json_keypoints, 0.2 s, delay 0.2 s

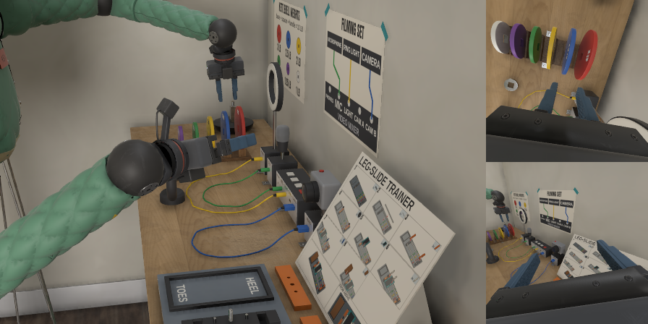R 563 -586 372, 83 56 -7, 55 -77 31, 110. L 800 305 230, 10 16 -98, 99 -10 9, 36. Base. Camera 292 -1665 738, 26 91 -34, 96 -28 -1
{"right": {"points": [463.5, -652.8, 381.2, 526.9, -535.5, 351.9, 598.4, -636.0, 392.8]}, "left": {"points": [787.8, 285.7, 348.3, 827.6, 301.9, 232.8, 772.3, 307.3, 228.0]}, "base": [0.0, 0.0, 0.000]}

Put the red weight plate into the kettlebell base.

{"right": {"points": [463.7, -652.4, 381.4, 527.0, -535.1, 352.3, 598.6, -635.6, 393.0]}, "left": {"points": [848.8, 345.5, 329.4, 879.5, 356.8, 210.7, 824.0, 361.7, 209.8]}, "base": [0.1, 0.0, 0.000]}
